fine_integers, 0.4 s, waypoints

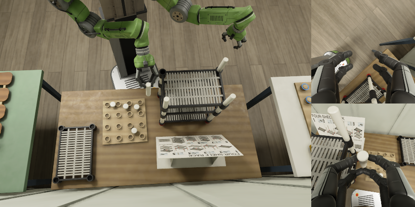R 445 -19 386, 66 -8 -75, -12 -99 0, 18, tips 18 -17 145, 18 17 145, -18 4 143, -18 -6 143. L 307 533 317, -13 24 -96, 87 49 0, 52, tips 18 34 147, 18 -34 146, -18 -34 146, -18 34 147. Base. Camera 844 -131 1266, -31 12 -94, 32 95 2
44523,-1948,38560,28952,-1663,10911,1806,1801,-1710,14517,1842,1697,14523,-1842,404,14280,-1842,-564,14293,30678,53307,31666,-14695,-24968,-2047,5163,1843,3386,14672,1842,-3378,14646,-1842,-3383,14646,-1842,3375,14650,0,0,0

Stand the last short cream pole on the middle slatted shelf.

39255,4982,43870,29157,-1014,10970,302,1853,652,13365,1842,-1852,12571,-1842,-2196,12580,-1842,2147,12581,30682,53311,31664,-14698,-24973,-2048,5170,1842,3353,14616,1842,-3395,14623,-1842,-3396,14616,-1842,3389,14620,-3,8,-2
